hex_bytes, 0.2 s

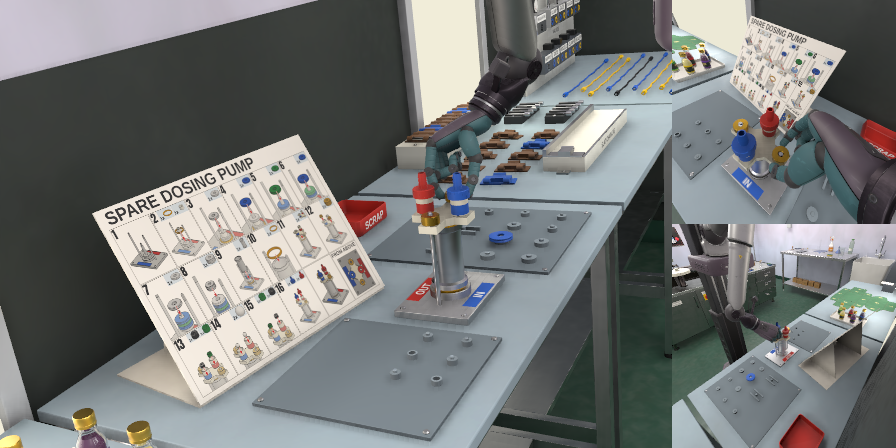R 133 402 1262, -11 88 -46, -98 -1 20, 18, tips 17 21 124, 16 65 125, 7 43 64, -10 40 57, -22 40 52. Base. Camera 1369, -4 32 95, 99 13 0

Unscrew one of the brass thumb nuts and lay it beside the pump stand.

8047FB7FE5EC806BF7CEA7F280F7FC80081F7FF80080083F8077F382C80980081D800800800
